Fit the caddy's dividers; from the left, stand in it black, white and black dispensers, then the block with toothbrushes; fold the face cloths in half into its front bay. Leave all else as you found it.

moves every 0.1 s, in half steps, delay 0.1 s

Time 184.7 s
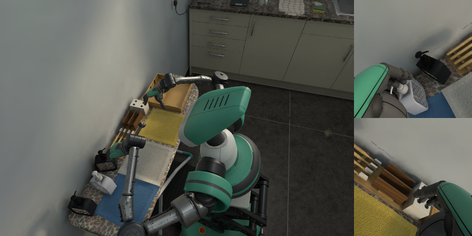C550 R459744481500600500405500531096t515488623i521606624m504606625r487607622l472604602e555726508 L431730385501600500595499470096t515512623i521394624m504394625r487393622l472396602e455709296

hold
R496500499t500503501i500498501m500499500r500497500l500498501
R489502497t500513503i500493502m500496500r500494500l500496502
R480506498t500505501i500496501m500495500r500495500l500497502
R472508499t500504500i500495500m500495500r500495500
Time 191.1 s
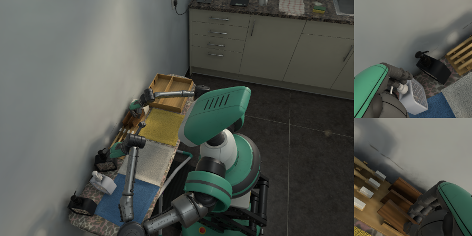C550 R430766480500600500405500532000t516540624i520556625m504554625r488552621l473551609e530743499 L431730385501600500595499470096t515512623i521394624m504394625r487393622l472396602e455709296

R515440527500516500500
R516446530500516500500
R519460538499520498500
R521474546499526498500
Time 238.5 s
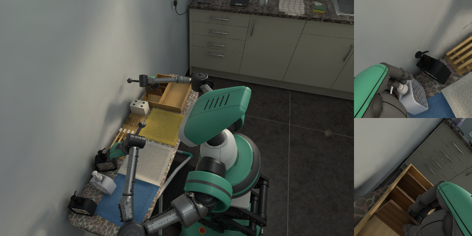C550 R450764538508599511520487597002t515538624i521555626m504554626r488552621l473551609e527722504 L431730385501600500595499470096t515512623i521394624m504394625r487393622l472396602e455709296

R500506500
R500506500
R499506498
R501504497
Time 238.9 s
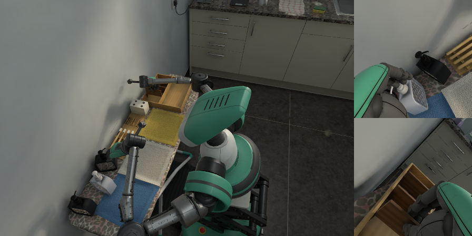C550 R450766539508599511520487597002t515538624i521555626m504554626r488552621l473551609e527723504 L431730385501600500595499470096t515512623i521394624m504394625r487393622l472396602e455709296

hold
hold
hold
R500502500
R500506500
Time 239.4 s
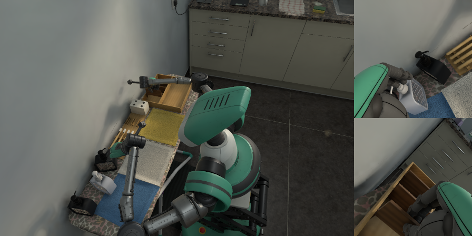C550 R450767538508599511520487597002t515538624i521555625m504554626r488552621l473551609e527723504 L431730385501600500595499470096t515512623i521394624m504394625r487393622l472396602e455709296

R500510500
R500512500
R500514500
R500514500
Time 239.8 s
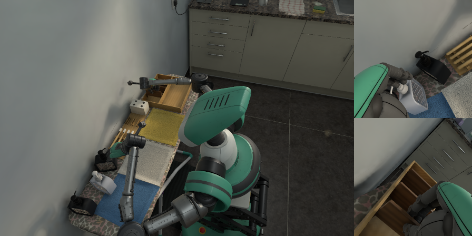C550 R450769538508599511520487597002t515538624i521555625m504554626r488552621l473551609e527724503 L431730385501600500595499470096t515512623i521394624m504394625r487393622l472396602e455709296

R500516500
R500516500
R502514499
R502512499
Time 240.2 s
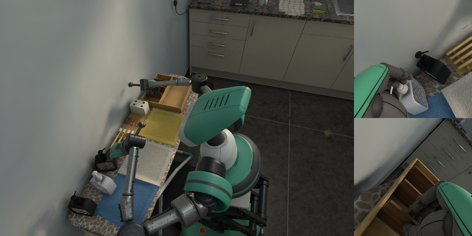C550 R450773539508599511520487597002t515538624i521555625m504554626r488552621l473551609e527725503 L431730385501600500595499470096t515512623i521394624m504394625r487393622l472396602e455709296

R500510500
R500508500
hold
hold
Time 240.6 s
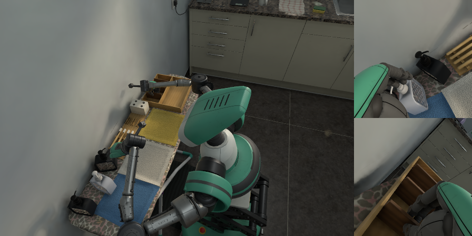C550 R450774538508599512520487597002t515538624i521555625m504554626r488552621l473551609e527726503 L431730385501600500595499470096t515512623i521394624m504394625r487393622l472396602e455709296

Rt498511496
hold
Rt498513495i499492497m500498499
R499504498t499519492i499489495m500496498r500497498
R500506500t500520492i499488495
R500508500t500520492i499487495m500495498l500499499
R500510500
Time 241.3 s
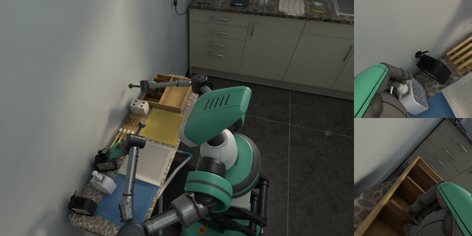C550 R450775538507599512520487597001t515539624i521555625m504554625r487552621l473551609e527726503 L431730384501600500595499470096t515512623i521394624m504394625r487393622l472396602e455709296

R500514500
R502516499t500520492
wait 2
R500510500t500518493i500488496r501498499
R500504500t499516494i500490496m500497499
R500498500t499514495l501500500
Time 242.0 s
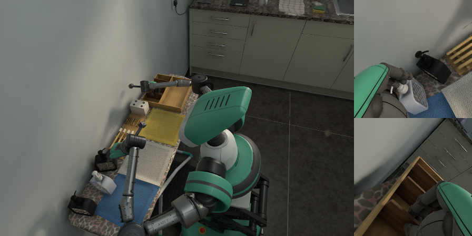C550 R450775538507599512519487597000t515539624i521555626m504554625r487552621l472551609e527726503 L432730384501600500595499470096t515512623i521394624m504394625r487393622l472396602e455709296

R502494499t499513495i499491496r500499499
R502488499t499513496m500497499
R500484500t499512496
R500488500i500491497r500499500l499500500
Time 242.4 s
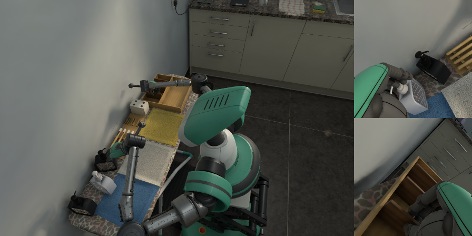C550 R450774538508599511520487597001t515538624i521555625m504554626r488553620l473551609e527725503 L431730385501600500595499470096t515512623i521394624m504394625r487393622l472396602e455709296

Rm500498499
Rt499511496i500492497
hold
R500500500
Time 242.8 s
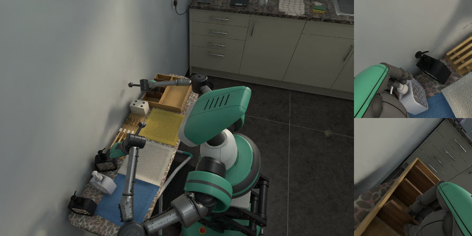C550 R450773538508599511520487597002t515538624i522555626m503554626r487553621l472551609e527725503 L431730385501600500595499470096t515512623i521394624m504394625r487393622l472396602e455709296

R500504500
R500508500l501500500
R500512500
R500512500t499508497i499494498
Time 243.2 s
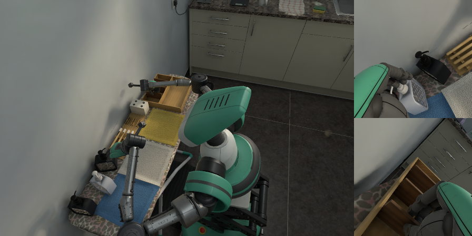C550 R450773538508599511520487597002t515538624i522555626m503554626r487553621l472551609e527725503 L431730385501600500595499470096t515512623i521394624m504394625r487393622l472396602e455709296

Rt500503499i500498499m500499499r500499500l499500500
Rt500499500i500501500m500501500r500501500
R502502499t500499500i500501500m500502500r500502500l499502500
Rt500498500i500502500m500502500r500503500l500503500
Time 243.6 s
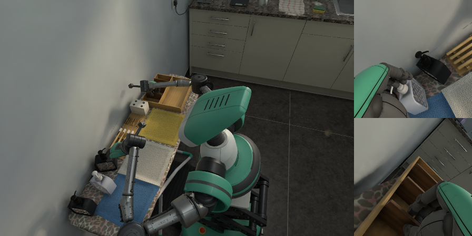C550 R450775538508599511520487597004t515536624i522556626m503555626r487554621l472552609e527726503 L431730384501600500595499470096t515512623i521394624m504394625r487393622l472396602e455709296

Rt500498500i500502500m500503500r500503500l500503500
Rt500494500i500506500m500507500r500507500l499506500
Rt500493500i500507500m500509500r500509500l500511500
Rt500495500l500510500
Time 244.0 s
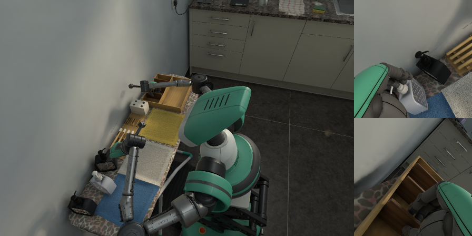C550 R450775538508599511520487597015t515531624i522562626m503562626r487561621l471559609e527726503 L431730385501600500595499470096t515512623i521394624m504394625r487393622l472396602e455709296

Rm501503500r500504501l501508500
hold
hold
hold
hold
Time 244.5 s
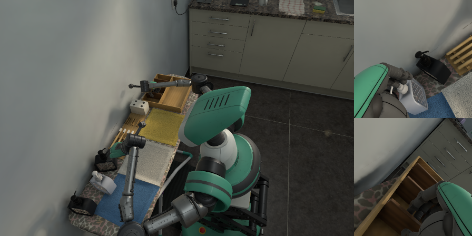C550 R450775538508599511520487597021t515529624i522564626m504565626r487565622l472567609e527726503 L431730385501600500595499470096t515512623i521394624m504394625r487393622l472396602e455709296

R500492500
R499484498
R501474497
R501468496r500501500l500501500
R502462493498498501500
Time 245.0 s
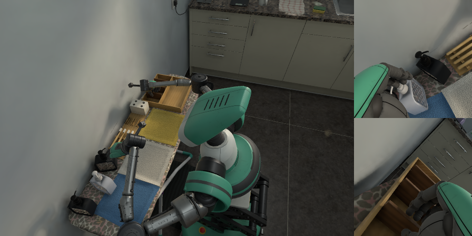C550 R450771538508599511520487597021t515529624i522564626m504565626r487565622l472567609e527724503 L431730385501600500595499470096t515512623i521394624m504394625r487393622l472396602e455709296

R501460491499496503500t500499500i499502499m500501499r500502500l500502500
R503462489497496505500
R504462486496494506500t500498500i500502500m500502500r500502500l500502500
R504464486496494506500
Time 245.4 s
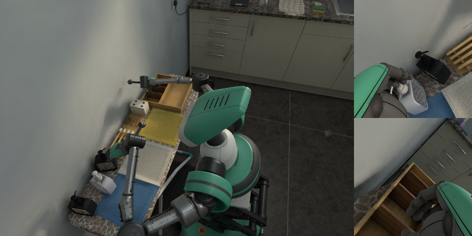C550 R450764536505599511518489598022t515528624i521566625m504565625r487566622l472568609e528723504 L431730385501600500595499470096t515512623i521394624m504394625r487393622l472396602e455709296

R504468486495494504500t500498500m500502500
R502474487497496503500m500501500
R501480491497496503500
hold
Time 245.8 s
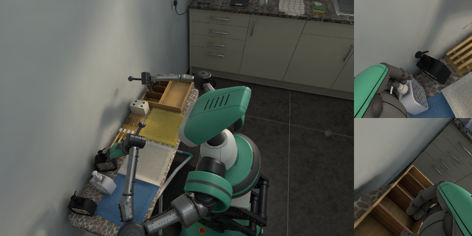C550 R450758533502600508514492599026t515527624i521567625m504567625r487568622l472569609e531721505 L431730385501600500595499470096t515512623i521394624m504394625r487393622l472396602e455709296

R502496499
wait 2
Ri500501500
Rt500496501i500506501m500502500r500499499
Rt500484502i501518502m500512502r501489493l501495499
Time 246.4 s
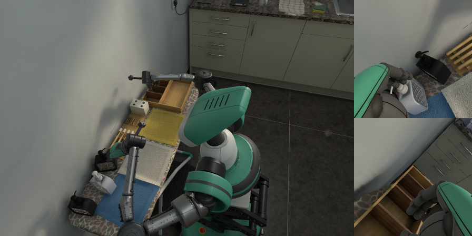C550 R451757533501600507513493599028t515526624i521568626m504568625r487567622l472569609e532720506 L431730385501600500595499470096t515512623i521394624m504394625r487393622l472396602e455709296

Rt500472501i502530501m501526502r502477476l504481489
Rt501468498i502530498m502531500r502474457l507471471
Rt501476497m502527498r503485454l505476457
Ri501510497r502496471l503489466
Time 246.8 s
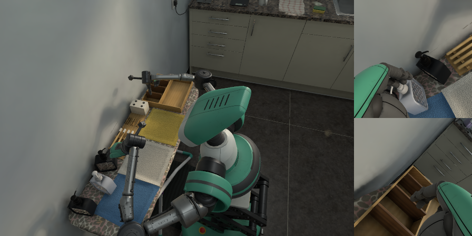C550 R451757533501600507513493599086t515496625i523599626m505596627r490540587l478544589e532720506 L431730385501600500595499470096t515512623i521394624m504394625r487393622l472396602e455709296

Rr500501491l500499480
Rr500500498
Rr499500497
Ri499500500r499500498
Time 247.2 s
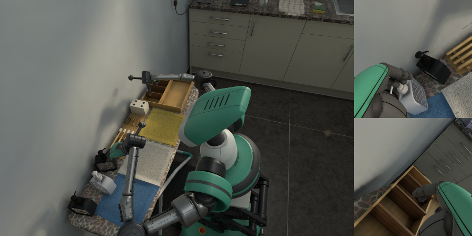C550 R451757533501600507513493599096t515488623i524606624m506606625r490540568l479539560e532720506 L431730385501600500595499470096t515512623i521394624m504394625r487393622l472396602e455709296

Rm499500500r500497510l501499504
Ri498500500r498512540l501501526
Ri498500500m498500500r496540553l497525546
Rr497565541l492560538
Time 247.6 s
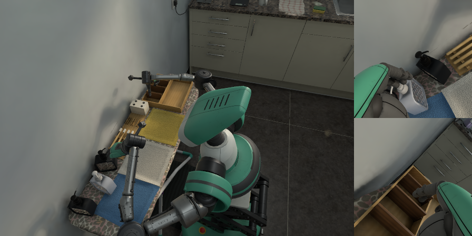C550 R451757533501600507513493599096t515488623i522606624m505606625r488549606l479540588e532720506 L431730385501600500595499470096t515512623i521394624m504394625r487393622l472396602e455709296

Rr499549517l492562516
Rr501525501l497536498
Rr501513498l500513495
R499498498i500498501r500507498l500505497 L499500498t500499500r500501500
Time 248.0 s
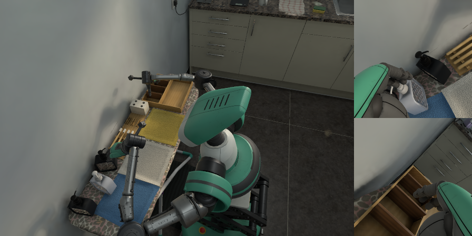C550 R451757533501600507513493599096t515488623i521606624m504606625r487601623l472599605e532720506 L431730385501600500595499470096t515512623i521394624m504394625r487393622l472396602e455709296

R499490485500494500500t500501501m500498500 L494498489500502500500i500501500m500501500
R499482473500486500500t500502501i500495501m500497500r500499499l500499500 L487498479t500498501i500502501m500502500r500502500l500502501
R499470458498480501500t500503501i500499500m500499500r500497500 L480496465500504500500
R497464446497474499500t500509502i500497501m500497500r500494500l500499501 L474496454500506500500t500497501i500503501m500503500r500503500l500502501
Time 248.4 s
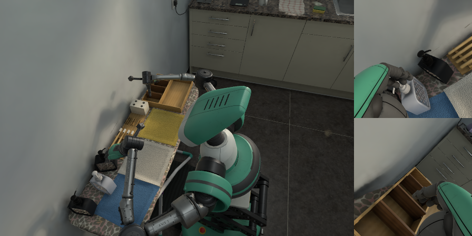C550 R450753528500600506505494600096t515490624i521599626m504604625r487604621l473598605e533719506 L429730381501600500595499469096t515510624i521396625m504395625r488395622l472397603e457709292

R498458437497470499500t500506501i500500499m500495500 L468498447500508500500t500498501m500503500
R497456434497468499500t499504500i500498499r500495500l499498501 L465498444500508500500t500497500i500503500r500502500
R494456430496466499500t499502499m500495500r500495500 L465496444501508502500t500496501i500502500m500501500r500502500l500502501
R491462427496466499500t500503499i500497499m500495500r500495500l500498501 L467496444501508502500t500488502i500505501m500502500r500504500l500503502
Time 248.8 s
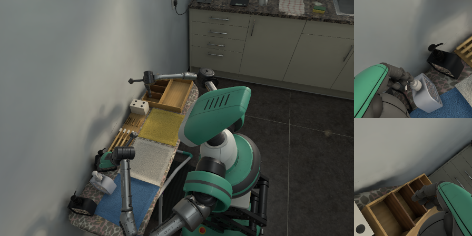C550 R449745514500600505482495598086t515497625i521597626m504599625r487597621l472597606e535717507 L422729369500600500593499463094t515507624i521400625m504398625r488398622l472398604e464711283

R482474422497468499500t500504500i500496500m500495500l500498501 L467496444500506500500t500497500i500502500m500504500l500501500
R472484416497468499500t500504500i500495500m500495500r500497500l500497501 L465496444500506500500t500492502i500506501r500504500l500503502
R467490414497468499500t500505500i500498500m500499500 L465496444500508500500t500505499i500500499m500502500r500502500l500501500
R467490414498470501500t500509500i500496500m500498500r500497500l500498501 L465496444500508500500t500502499i500502499m500504500r500504500l500503501
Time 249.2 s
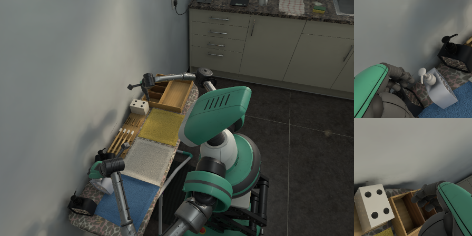C550 R445741499499600503462497592077t515501624i521592625m504593625r487593621l472594608e532716506 L415729359500600500591500459082t515500626i521404626m504402625r488402622l472402606e469712277

R467490412500470500500t500501500i500499500m500499500 L462496447501508502500i500501499m500504500
R467490412500468500500t500505500i500496500m500497500r500498500l501498501 L458498451501508502500t500498499i500504500m500505500r500505500
R467492412497468499500t500499500i500498500m500496500 L454500456500510500500i500504500m500505500r500504500l500504502
R467492414497468499500t500501500i500497500m500497500r500498500 L448500463500512500500t500494500i500506500m500505500r500505500l500506503
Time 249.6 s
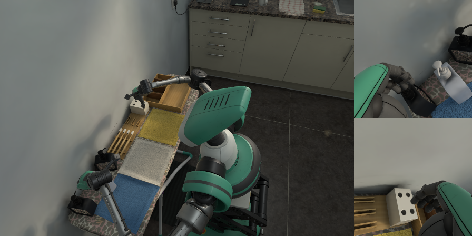C550 R438739481499600503442497581069t515506624i521589625m504592625r488590621l472592608e523716503 L407728348500600500588500453080t515502625i521407625m504406625r488407622l472404606e474713273

R467492414497468499500t500502500m500499500r500498500l500498501 L444502470500514500500i500506500m500505500r500505500l500506503e490500508
R467492412498468501500t500501500i500498500m500498500r500497500l500498501 L441502473500514500500t500494500i500506500m500505500r500505500l500507501e487496511
R467492412498470501500t500503500i500498500m500499500 L443502475501514502500i500505500m500505500r500505500
R467490414498470501500t500507500i500496500m500497500r500497500l500498500 L449502479501512502500t500496500i500505500m500505500r500505500l500505500
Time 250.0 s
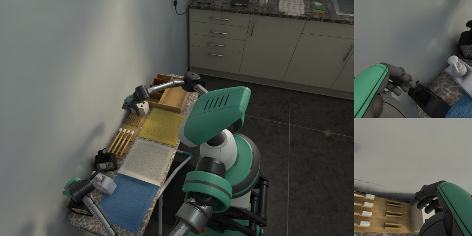C550 R429737460499600501423499564065t515508624i521587625m504589625r488587621l473589609e511716496 L394729341500600500582500443066t515495625i521415625m504413625r488413621l472414609e471713275

R467492414497468499500t500501500i500498500m500496500l500498500 L460502482500508500500t500496500m500505500r500505500l500502500
R467492414499468498500t500504500i500497500m500498500r500498500l500498500 L470500487500506500500t500496500
R464494415500472500500t500498500i500499500m500497500l499501499 L483500493499504503500t500496500
R458496417498478501500t500499500r500498500l499504499 Lt500498500i500502500
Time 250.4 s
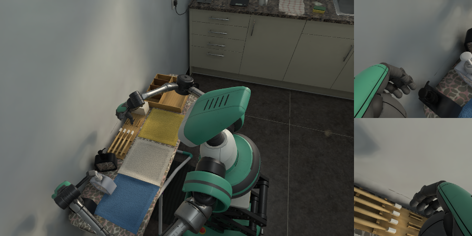C550 R423736444501600501412500548058t515512624i521584625m504586625r488585621l474583611e504715490 L387729338501600500580500439058t515491625i521418625m504418625r488418622l472416609e469713278

R453498421498482501500l499503499 Lt500490500i500506500m500503500
R449498422499484503500t500501500i500499500m500498500l499505498 Lt500498500i501500500m500501500
R445500423501484502500t500501500l499502499 Li500498500
R445502423501486502500r500499500l499504499 Li500497500m500499500
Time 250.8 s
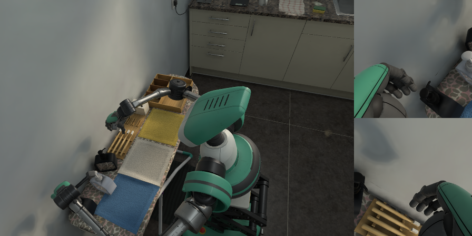C550 R413736428500600500407500536058t515511624i521583625m504583625r488584621l473584611e494713479 L387729339500600500579500439050t515485625i521421625m504420625r488418622l472416609e468713278

R445502423499486503500t500505500i500497500l499500499
R446502425499486503500t500501500i500499500r500498500l500504499
R450504432501488502500t500505500i500497500m500498500l500500499
R456510443501490502500t500499500i500501500m500499500l500500499
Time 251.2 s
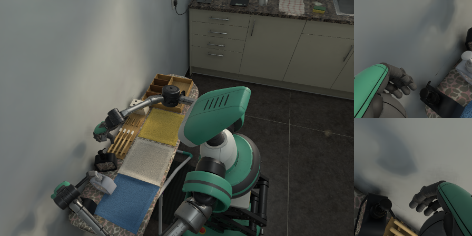C550 R400736410501600500403500525053t515514624i521581625m504582625r488582621l473585610e484710460 L387729338500600500579500439054t515487625i521419625m504419625r488418622l472416609e468713278

R467518458i500501500l499500499
R477522476498498501500i500501500
R489516491l500500499
Rt500499500
